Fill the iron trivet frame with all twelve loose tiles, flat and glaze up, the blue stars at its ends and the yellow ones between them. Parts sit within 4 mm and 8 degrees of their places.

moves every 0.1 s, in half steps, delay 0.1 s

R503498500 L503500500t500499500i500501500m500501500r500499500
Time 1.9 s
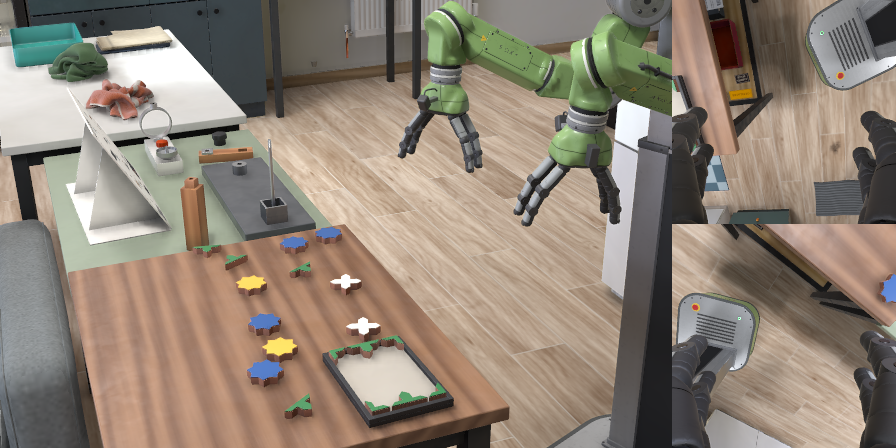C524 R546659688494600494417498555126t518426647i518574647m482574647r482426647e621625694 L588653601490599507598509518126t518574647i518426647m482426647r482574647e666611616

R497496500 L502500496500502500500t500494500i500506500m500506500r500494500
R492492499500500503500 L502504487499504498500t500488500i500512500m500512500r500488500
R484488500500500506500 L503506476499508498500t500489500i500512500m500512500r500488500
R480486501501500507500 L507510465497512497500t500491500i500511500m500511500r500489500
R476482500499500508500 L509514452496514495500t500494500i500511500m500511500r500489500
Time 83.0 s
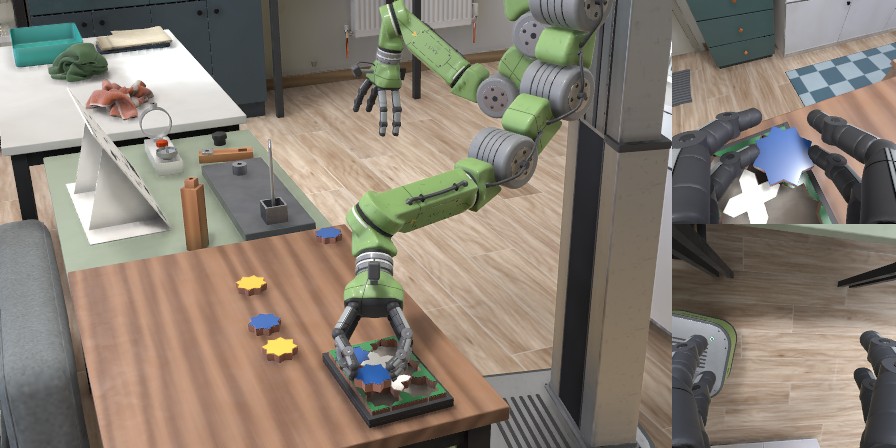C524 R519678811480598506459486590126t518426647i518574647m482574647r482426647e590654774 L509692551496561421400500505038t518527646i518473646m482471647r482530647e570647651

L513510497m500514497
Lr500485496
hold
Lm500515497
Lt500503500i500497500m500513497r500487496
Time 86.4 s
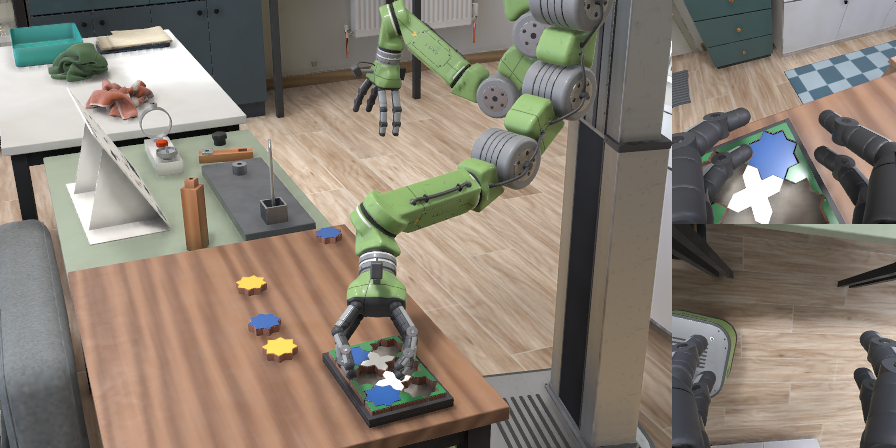C524 R519678811480598506459486590126t518426647i518574647m482574647r482426647e590654774 L508691554492561421400500510058t518537646i518463646m482463647r482537646e572648652

L434484573503532500500
L429488583502534499500
L428490588500536500500
L430492590500536500500
L432492590503534500500
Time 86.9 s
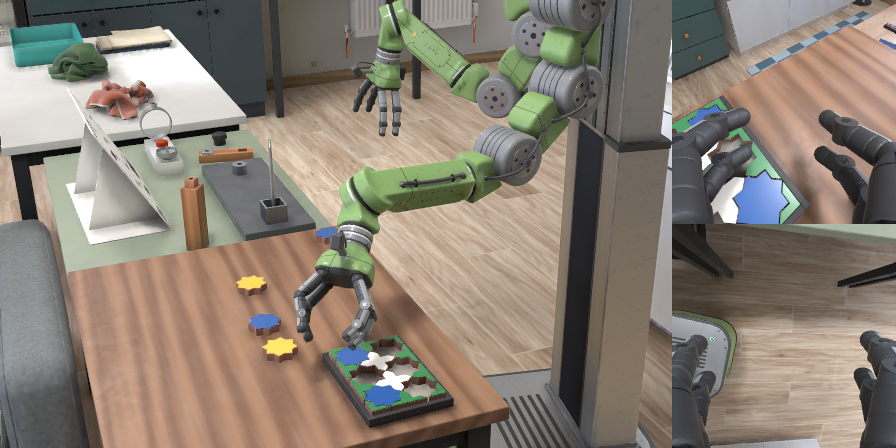C524 R519679811480598506459486590126t518426647i518574647m482574647r482426647e590654774 L489688575470561427407500538058t518537646i518463646m482463647r482537646e574649659

L435496593503534500500
L439496595503534500500
L442500598502534499500
L443500599500536500500
L447502601500536500500
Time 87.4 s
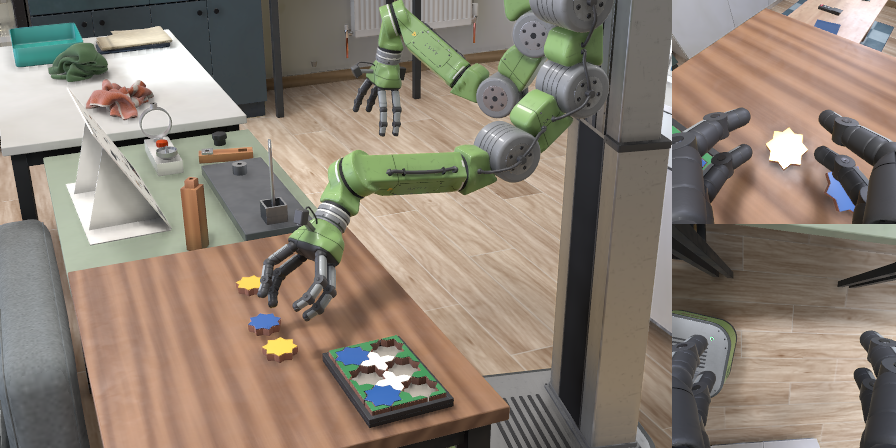C524 R519679811480598506459486590126t518426647i518574647m482574647r482426647e590654774 L472688599451563440423500563058t518537646i518463646m482463647r482537646e575649665

L450500601503534500500
L454500603503534500500
L458504605503536500500
L460508606502536499500
L463510604502534499500
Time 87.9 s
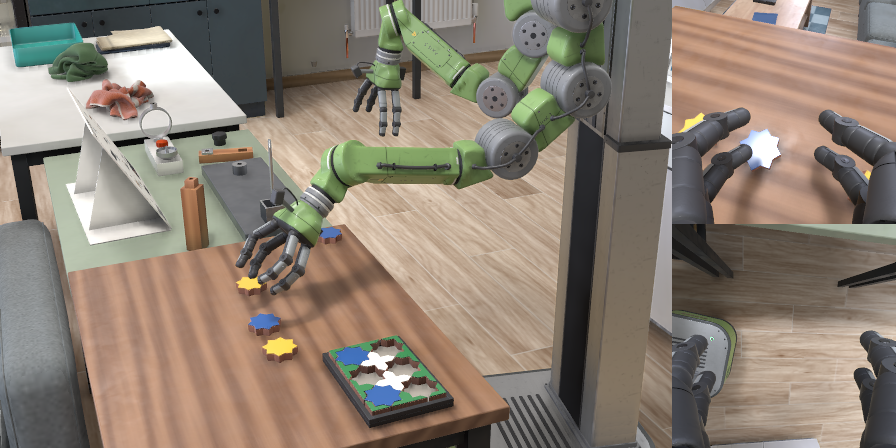C524 R519679811480598506459486590126t518426647i518574647m482574647r482426647e590654774 L459688627435563458446500584058t518537646i518463646m482463647r482537646e575650670

L467512600500534500500
L475514587500530500500
L482516571502526499500
L489518549503518500500
L495518528501510502500
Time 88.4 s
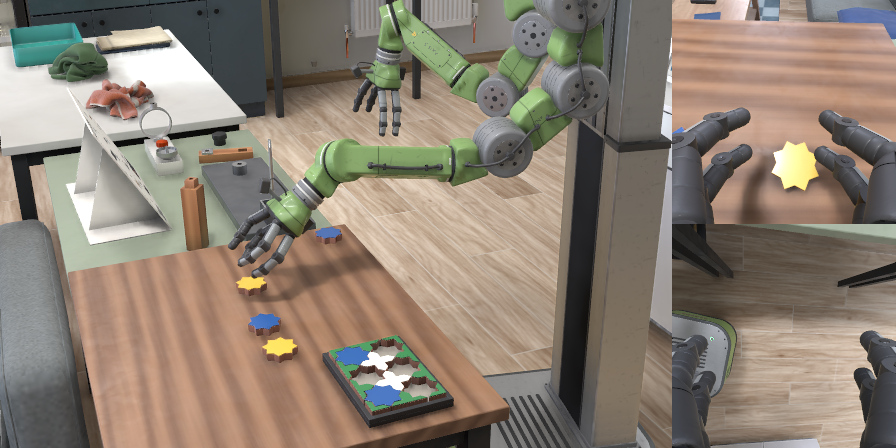C524 R519679811480598506459486590126t518426647i518574647m482574647r482426647e590654774 L452692650427564476469500595058t518537646i518463646m482463647r482537646e574650674

L499512511
L500502503500502500500
hold
hold
hold
hold
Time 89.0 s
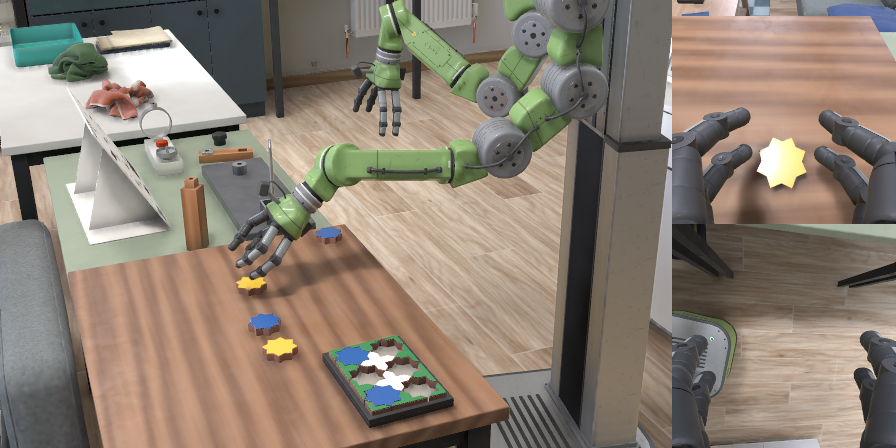C524 R519679811480598506459486590126t518426647i518574647m482574647r482426647e590654774 L451694652426564478472500596058t518537646i518463646m482463647r482537646e574651674

L503498497
hold
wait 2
L502514499
L502530499
L503538500
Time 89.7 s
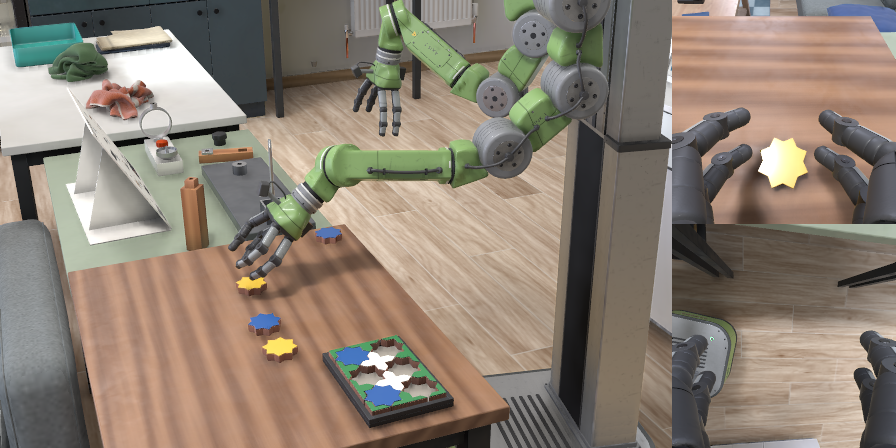C524 R519679811480598506459486590126t518426647i518574647m482574647r482426647e590654774 L451695652426564478472500596058t518537646i518463646m482463647r482537646e574651674

L503534500t500497500i500503500m500503500r500497500
L501524502t500492500i500505500m500508500r500495500
L503514500t500495500m500505500
L503506500t500495500i500505500m500505500r500495500
Lt500496500i500505500m500505500r500495500
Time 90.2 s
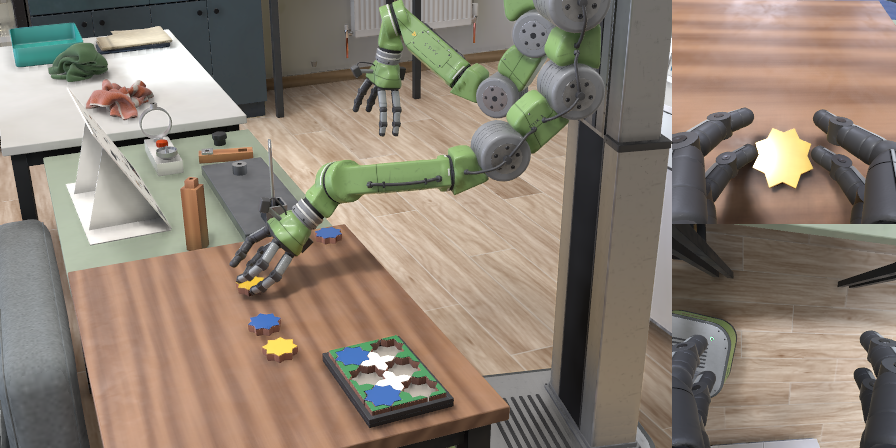C524 R519679811480598506459486590126t518426647i518574647m482574647r482426647e590654774 L451703652426564478472500596049t518531646i518467647m482468647r482533646e573652674

Li500505500r500495500
Li500505499m500505499r500495499
Lt500491497i500514496m500516495r500484496
Lt500484495i500523492m500526491r500474492
L502496499t500488496i500518494m500523493r500477493
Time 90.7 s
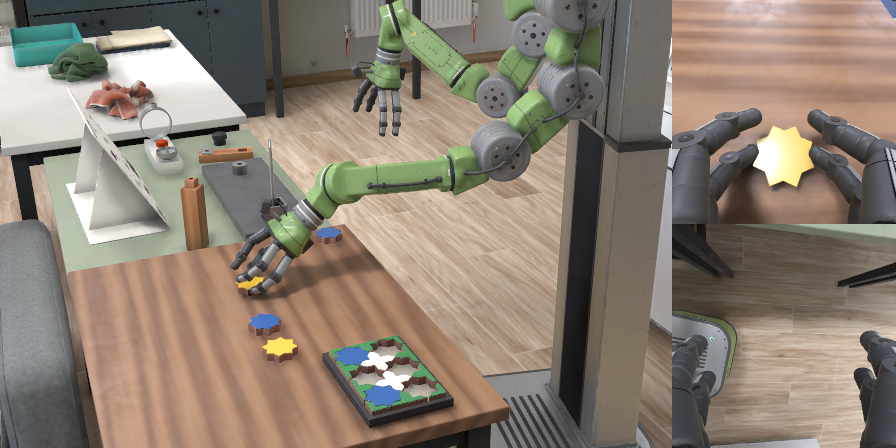C524 R519679811480598506459486590126t518426647i518574647m482574647r482426647e590654774 L451703652427564478472500596034t518526646i518475645m482471647r482530646e573652674

L503488500t500508503i500490504m500502501r500497501
L503478497i500483506
L506466492500496500500i500484505r500496500
L511458480500490500500m500504499
L521458460500482500500m500505499r500494499
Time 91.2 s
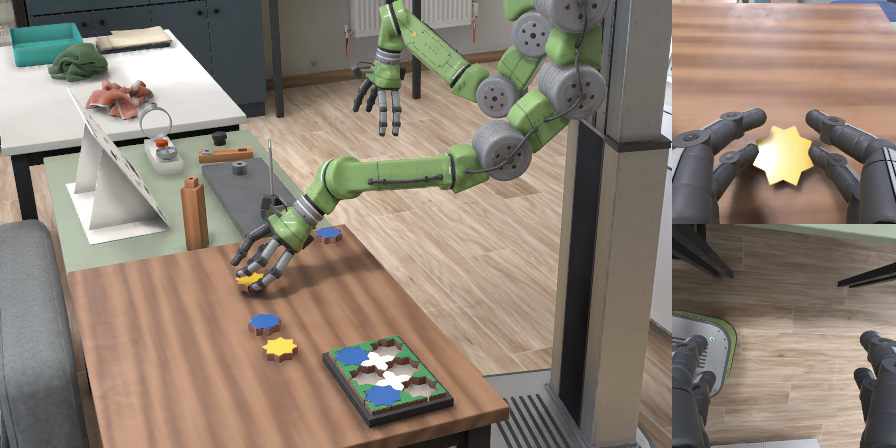C524 R519679811480598506459486590126t518426647i518574647m482574647r482426647e590654774 L452700651427564478471500596035t518527647i518475646m482470647r482530648e574652674

L531464441500476500500m500506499
L541470425500470500500r500494499
L550476414500464500500m500507499r500493499
L555482410500462500500m500508498r500493498
L556484409498462501500r500492498
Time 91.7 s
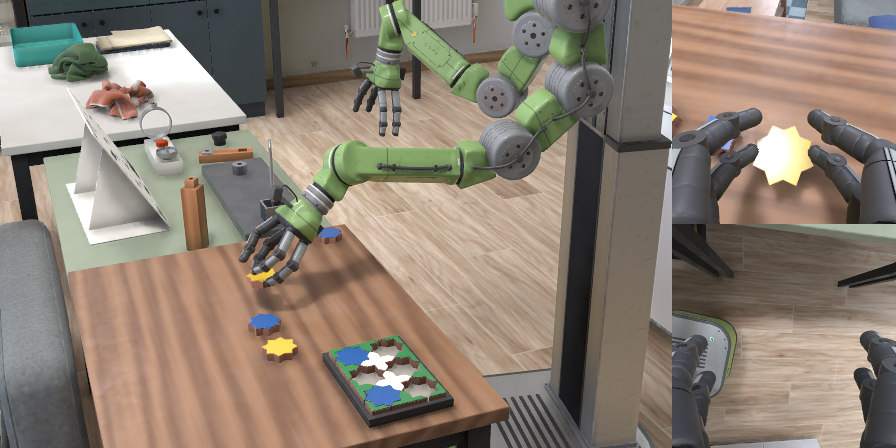C524 R519679811480598506459486590126t518426647i518574647m482574647r482426647e590654774 L460691635434565462451500587038t518527647i518473646m482470647r482530647e578651673

L561488408500462500500m500509498
L563490411500462500500r500491498
L565492413499462498500m500509498
L567496416499462498500m500510498r500490498
L571496417499464498500
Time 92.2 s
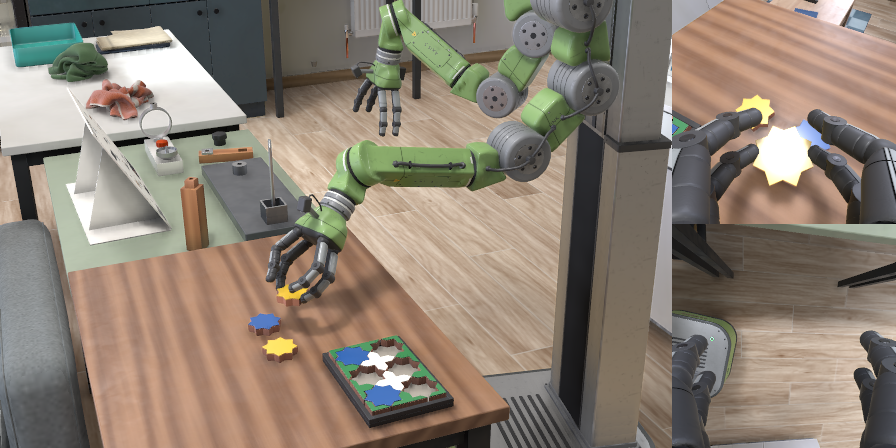C524 R519679811480598506459486590126t518426647i518574647m482574647r482426647e590654774 L475689612449564443425499566038t518527647i518473646m482470647r482530647e581651670

L573498419500464500500m500511497
L574500420498464501500r500489497
L577502423497464500500m500512497
L580504428499464498500r500488497
L582506429500462500500m500512497
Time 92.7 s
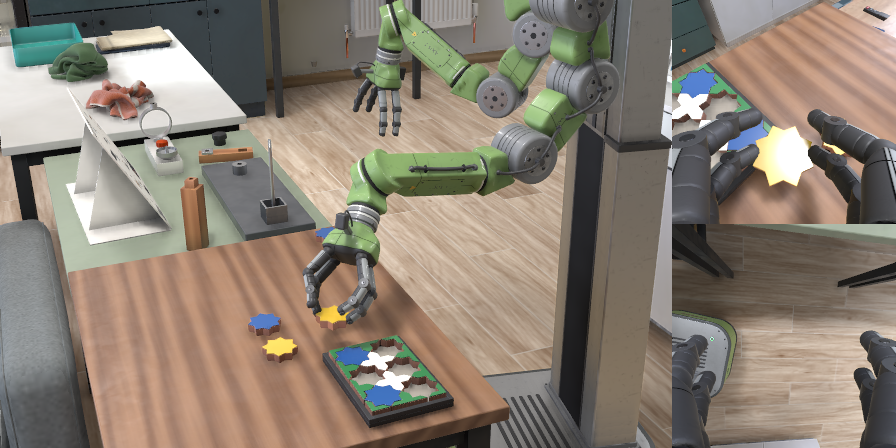C524 R519679811480598506459486590126t518426647i518574647m482574647r482426647e590654774 L494689590469564430408499540038t518527647i518473646m482471647r482530647e583652668

L580510434500464500500m500513497r500487497
L577512439499466498500
L569514451499470498500
L557516462500476500500m500514497r500486497
L539518477500484500500r500486496
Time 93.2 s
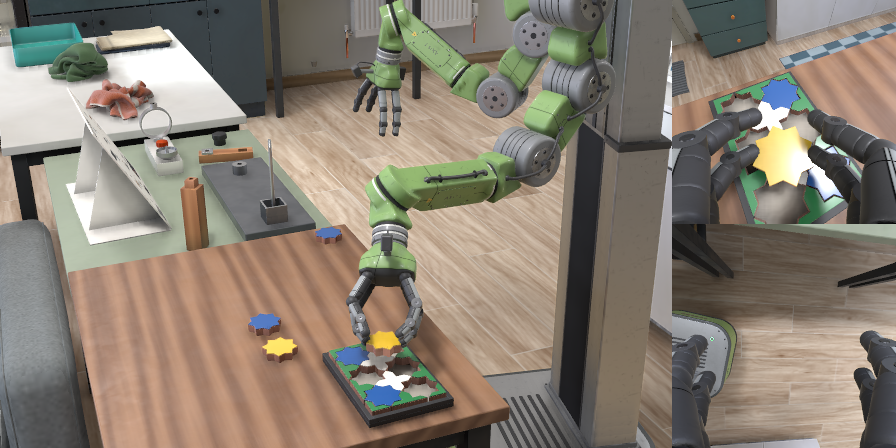C524 R519679811480598506459486590126t518426647i518574647m482574647r482426647e590654774 L514691574492564424401499511038t518527647i518473646m482471647r482529647e584652665

L522514486500490500500r500485496
L509508495m500515497
L504502499m500515496r500485496
Lm500516496r500484496
hold
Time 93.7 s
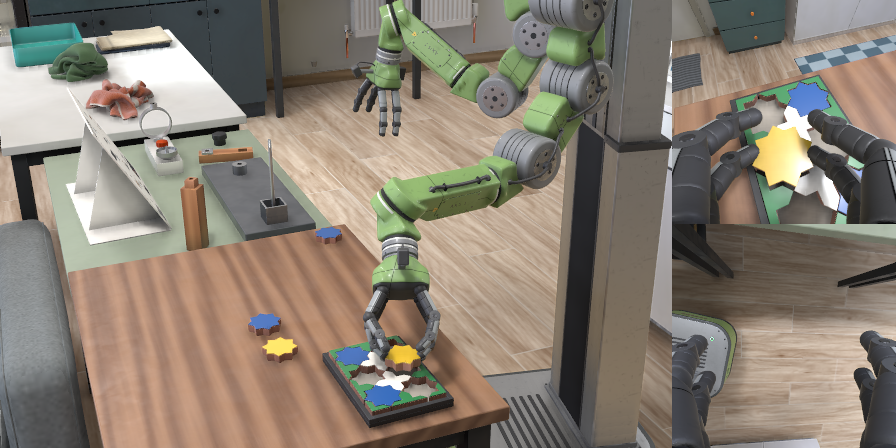C524 R519679811480598506459486590126t518426647i518574647m482574647r482426647e590654774 L520695570498564423400499502038t518527647i518473646m482471647r482529647e584652663

Lm500517496
Lr500483496
hold
Lm500518495
L503498503r500482495
hold
L501498502
Lm500519495r500481495
L500500500t500502500i500497500m500516495r500484496
L501504502
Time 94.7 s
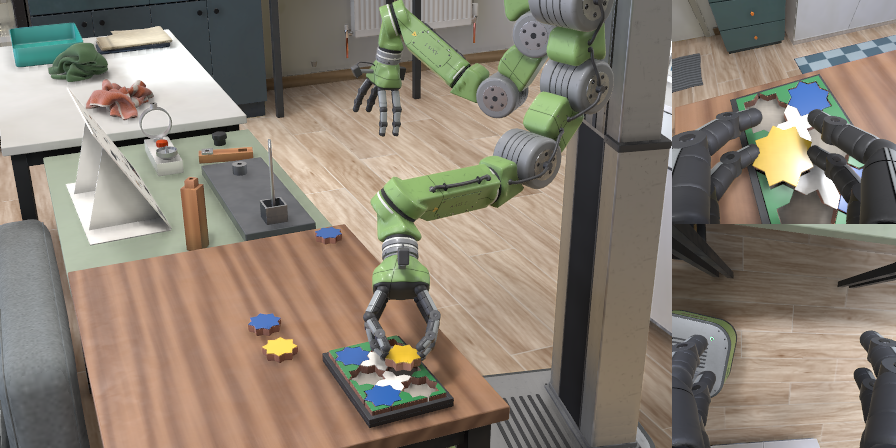C524 R519679811480598506459486590126t518426647i518574647m482574647r482426647e590654774 L520695570498564423400499502038t518527647i518473646m482471647r482529647e584652663

L501506502
L501506502499500498500
L500506500r500484495
L503506500
L503504500t500505499i500495500m500510496r500489496
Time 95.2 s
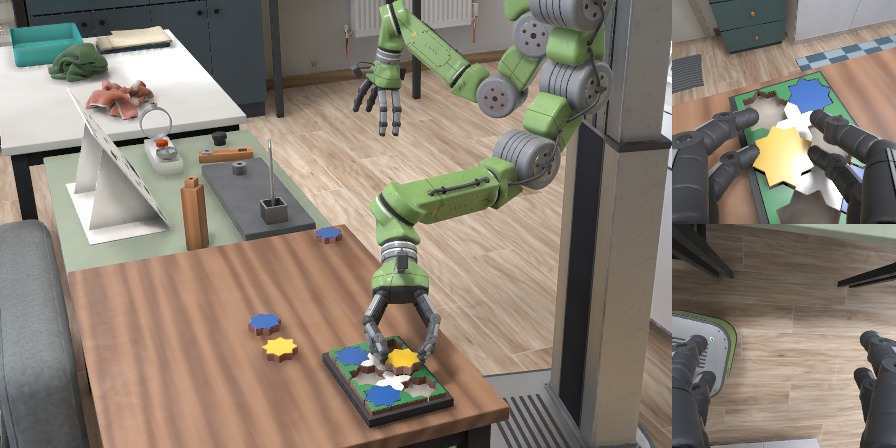C524 R519679811480598506459486590126t518426647i518574647m482574647r482426647e590654774 L520697570498564423400500502043t518529647i518470647m482471646r482529647e583653663

Lt500508500i500492500m500506497r500493497
Li500493500m500505498r500495498
L501498502m500504498r500496498
Lm500503499r500498499
Lm500502499r500499499
Lm500501500r500501500
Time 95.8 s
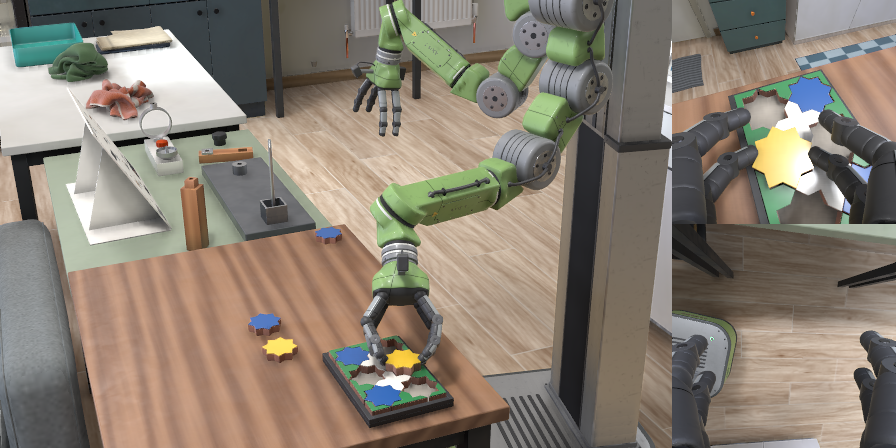C524 R519679811480598506459486590126t518426647i518574647m482574647r482426647e590654774 L520697570498564423400500502058t518537647i518463646m482470645r482530645e583653663

Lm500499500r500501500
Lm500498501r500502501
Lm500497501r500502501
Lm500495501r500504501
Lm500495501r500504501
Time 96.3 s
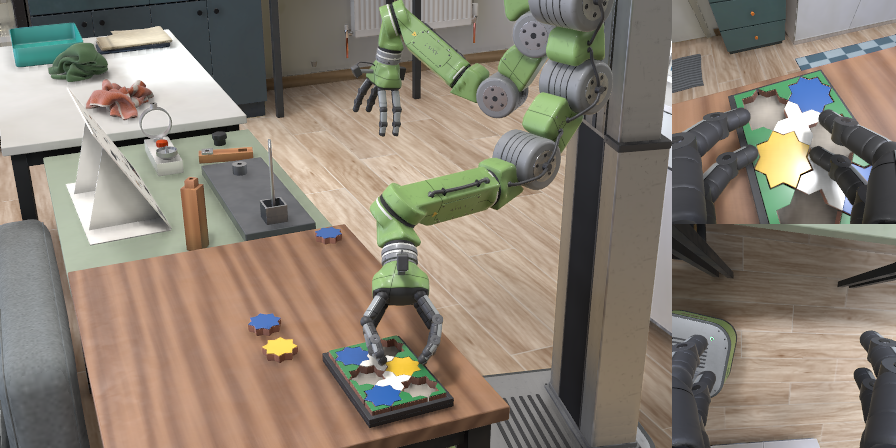C524 R519679811480598506459486590126t518426647i518574647m482574647r482426647e590654774 L520697570498564423400500502058t518537647i518463646m482468646r482533646e583653663

hold
L501494502
L501482502r500501500
L497472508500504500500
L486468523501510502500
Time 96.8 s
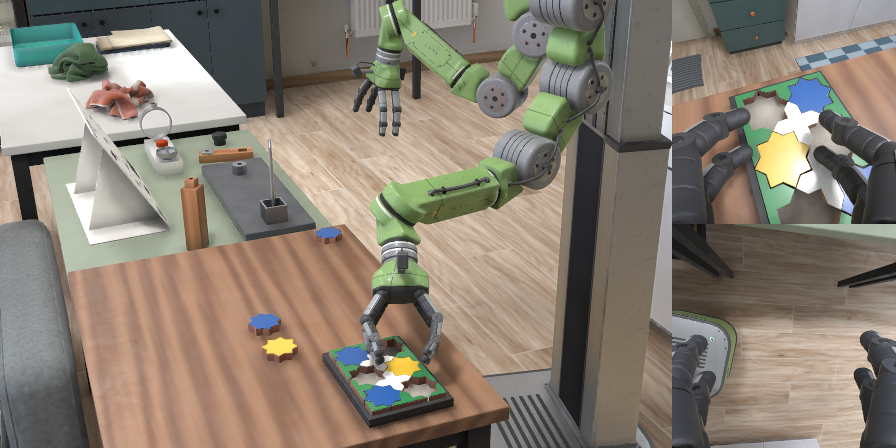C524 R519679811480598506459486590126t518426647i518574647m482574647r482426647e590654774 L520696570498564423400500503058t518537647i518463646m482463647r482536647e584653663

L474472543501518502500
L461476562500526500500
L453484580502530499500
L446486591502534499500
L445490598503536500500
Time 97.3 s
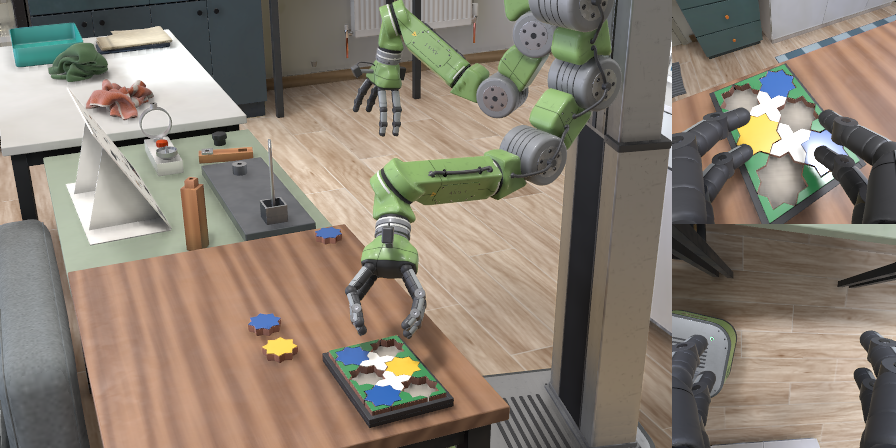C524 R519679811480598506459486590126t518426647i518574647m482574647r482426647e590654774 L512690583485565425402500520058t518537647i518463646m482463647r482537647e588652668

L447492601501536502500
L450494604501534502500
L453496604502532499500
L455496607502532499500
L459498609503532500500
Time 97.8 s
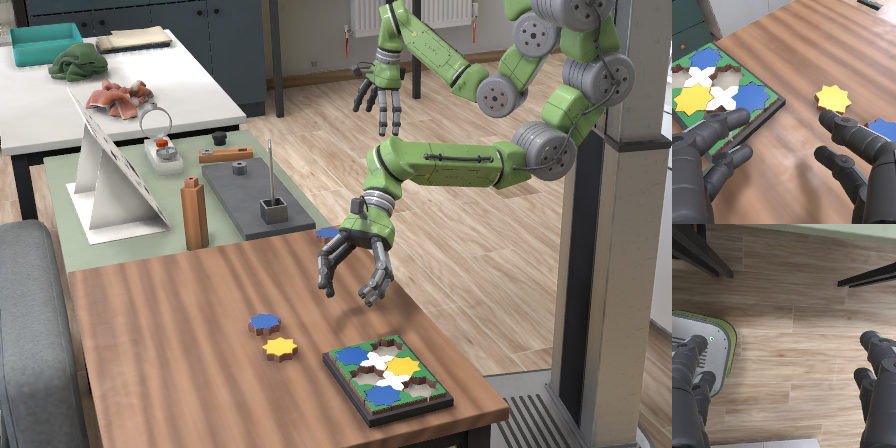C524 R519679811480598506459486590126t518426647i518574647m482574647r482426647e590654774 L498688609464565433412500548058t518537647i518463646m482463647r482537647e593653674

L462498609503532500500
L466500611503530500500
L472500611503530500500
L476500613503530500500
L482500614502532499500
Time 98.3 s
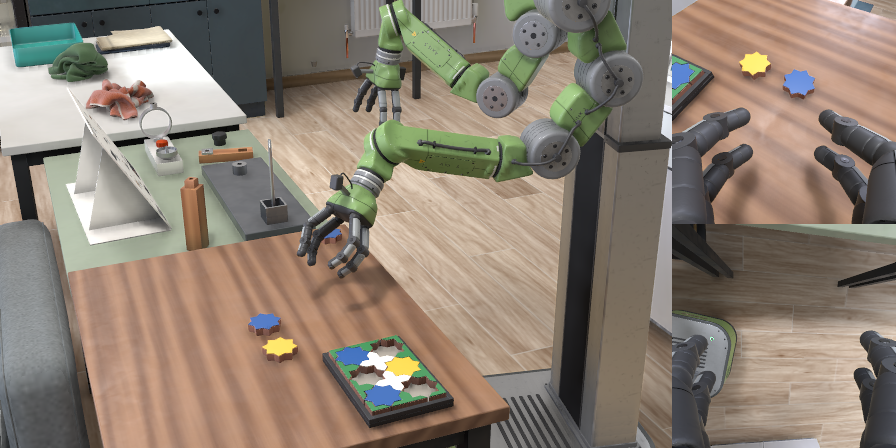C524 R519679811480598506459486590126t518426647i518574647m482574647r482426647e590654774 L488688638448566446428500570058t518537647i518463646m482463647r482537647e597653677

L486502615502532499500
L489504615503530500500
L494504616503530500500
L499506615502532499500
L504506615502532499500
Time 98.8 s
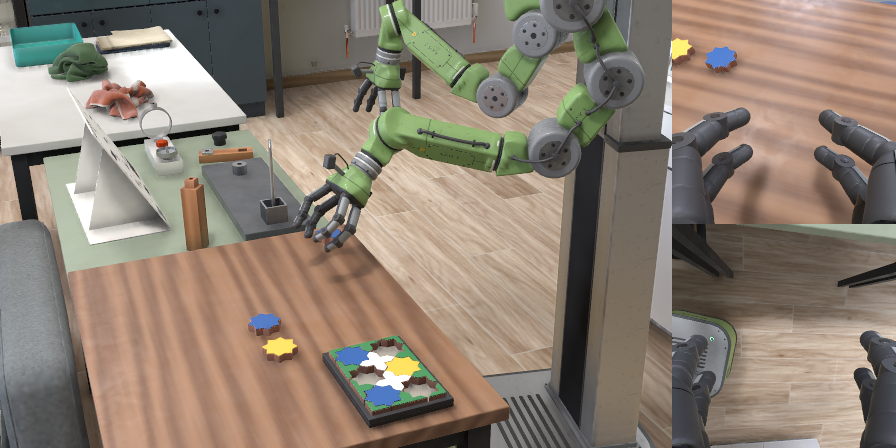C524 R519679811480598506459486590126t518426647i518574647m482574647r482426647e590654774 L484688668436567462449500586058t518537647i518463646m482463647r482537647e599653678

L509508614502532499500
L512510611502534499500
L514514602502532499500
L515516585503528500500
L512518563503522500500
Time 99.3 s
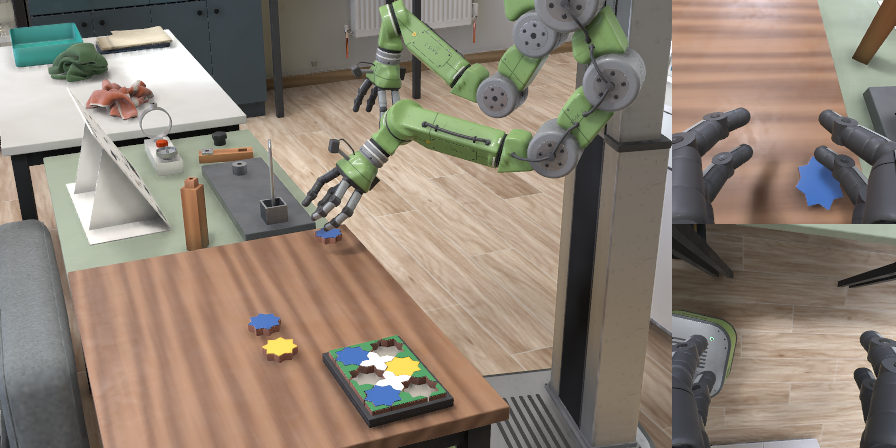C524 R519679811480598506459486590126t518426647i518574647m482574647r482426647e590654774 L486691697429568481475501597058t518537647i518463646m482463647r482537647e601653678

L510518539502514499500
L505514522502508499500
hold
hold
L502500499
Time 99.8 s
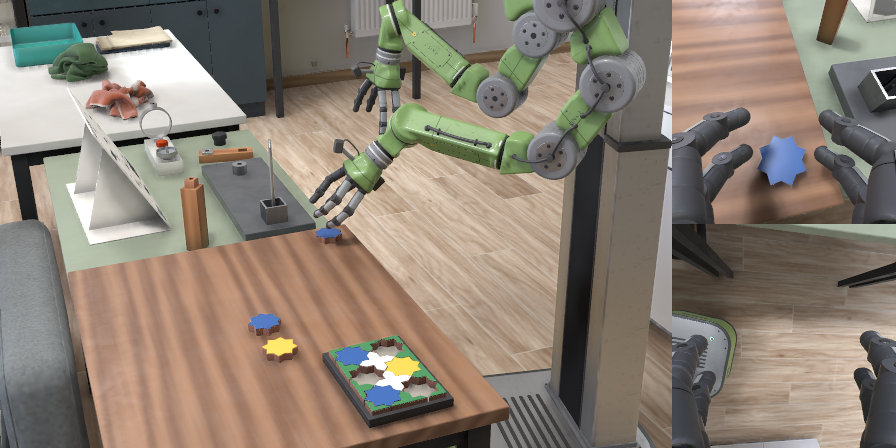C524 R519679811480598506459486590126t518426647i518574647m482574647r482426647e590654774 L487694707428568490486500599058t518537647i518463646m482463647r482537647e601654678

hold
hold
hold
L503500497
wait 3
Re500502500 L500514500e502496499
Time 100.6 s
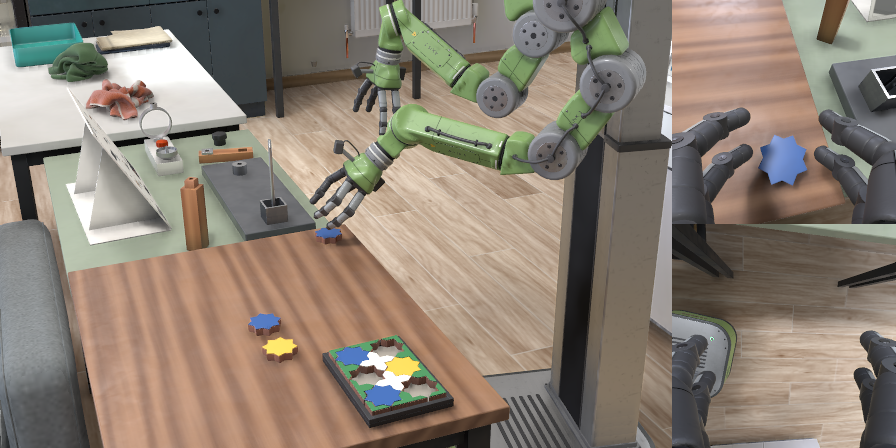C524 R519679811480598506459486590126t518426647i518574647m482574647r482426647e590654774 L487695707428569490486500599058t518537647i518463646m482463647r482537647e601654678

L500528500498502501500
L502536499
L502532499t500497500i500503500m500503500r500497500
L502526499t500495500i500505500m500505500r500495500
L502514499t500495500m500505500r500495500
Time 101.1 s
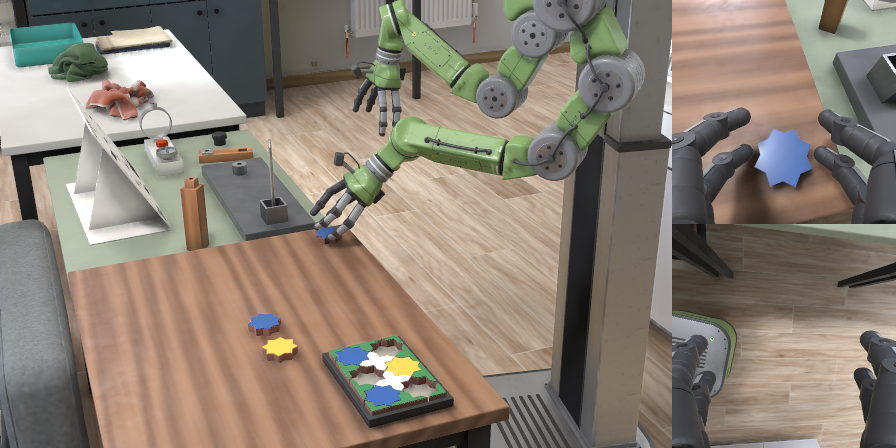C524 R519679811480598506459486590126t518426647i518574647m482574647r482426647e590654774 L487702707428568490487501599056t518536647i518464647m482464647r482536647e601654678

Lt500495500i500505500m500505500r500495500
L503500500t500494500i500505500m500505500r500495500
Li500505500m500505500r500495500
Lt500497499i500505499m500506499r500494499
Lt500492497i500513496m500515496r500485496
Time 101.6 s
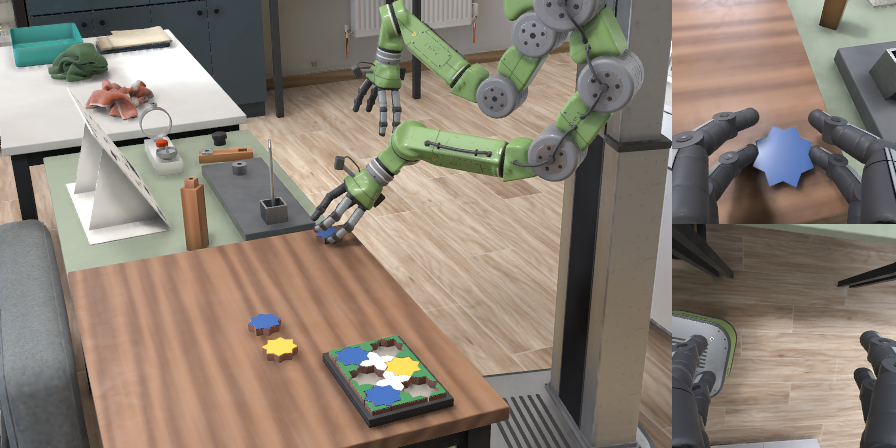C524 R519679811480598506459486590126t518426647i518574647m482574647r482426647e590654774 L487703707427568490487500599040t518528647i518471647m482469647r482531647e601655678

Lt500499500i500501500m500504500r500496500
L502498499t500502501r500496500e502512499
L502488499m500504500e502510499
L500476497m500505499r500495499
L498464486501496502500m500506499r500494499
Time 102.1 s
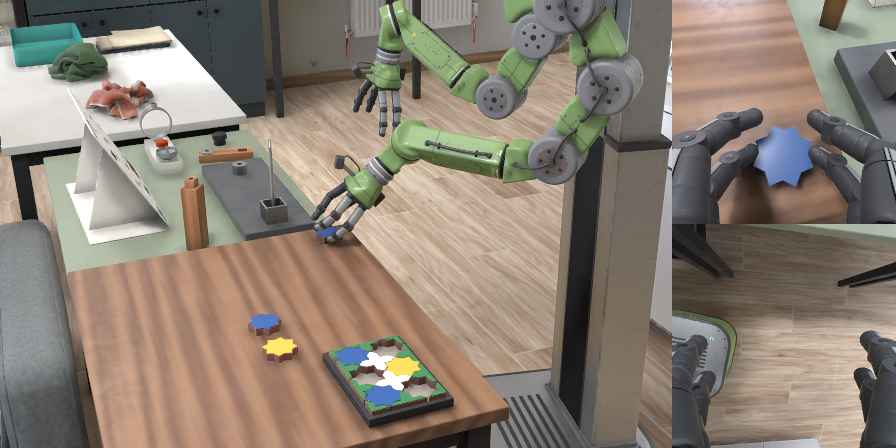C524 R519679811480598506459486590126t518426647i518574647m482574647r482426647e590655774 L487702707427568491487500599037t518527647i518474646m482470647r482530647e601656678

L498460470500490500500
L493460446500480500500m500507499r500493499
L490466424500472500500m500507498r500492498
L491474404500466500500m500508498
L492478393500464500500r500492498
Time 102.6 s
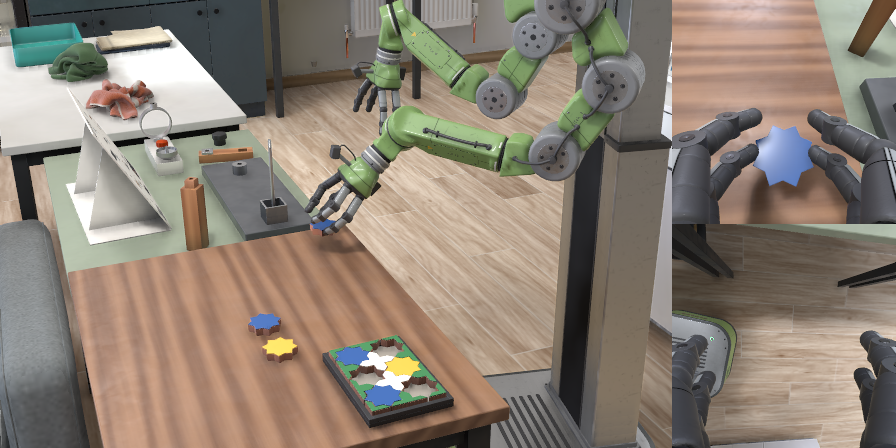C524 R519679811480598506459486590126t518426647i518574647m482574647r482426647e590655774 L485693694430568480472500596038t518527647i518473646m482470647r482530647e601654678

L496482388498464501500m500509498r500491498
L499484385498464501500
L504488385498464501500m500510498r500490498
L510490386500464500500
L516494386499464498500m500511497r500489497
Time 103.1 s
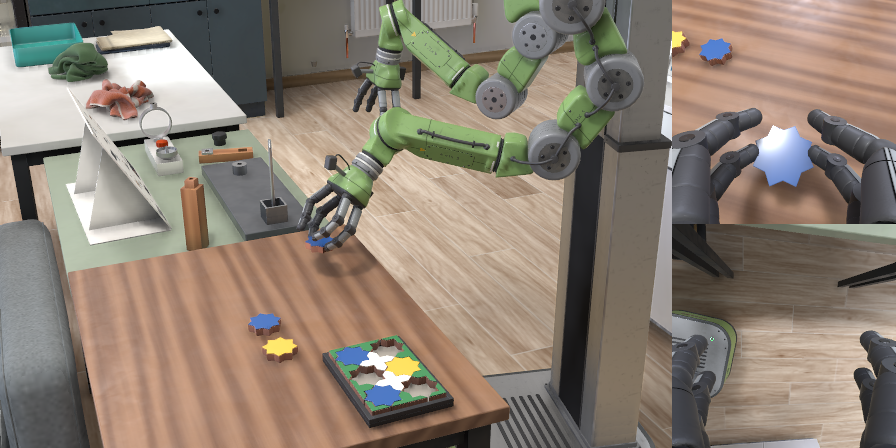C524 R519679811480598506459486590126t518426647i518574647m482574647r482426647e590655774 L485690664439568460444499583038t518527647i518473646m482470647r482530647e599654678

L518494386497464500500
L521494387498464501500
L527496387498466501500m500512497r500488497
L531498389500466500500
L535498391499464498500m500513497r500487497
